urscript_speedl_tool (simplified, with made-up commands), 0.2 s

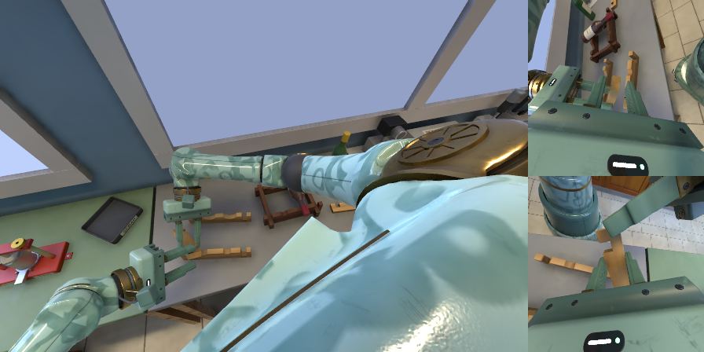R -199 546 197, -1 69 -72, -82 -41 -39, 32. L -178 514 153, 60 57 56, -3 72 -70, 35. Base. Head -45 52. Camera 688, 0 79 61, 100 0 0

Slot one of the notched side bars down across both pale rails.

right: speedl(in_tool([0.000, 0.000, 0.000, 0.00, 0.00, 0.00]), a=5)
right: rq_move(255)
left: speedl(in_tool([0.001, 0.003, 0.030, 0.00, 0.00, 0.00]), a=5)
left: rq_move(174)
set_base([0.000, 0.000, 0.00])
set_head([0.00, 0.00])
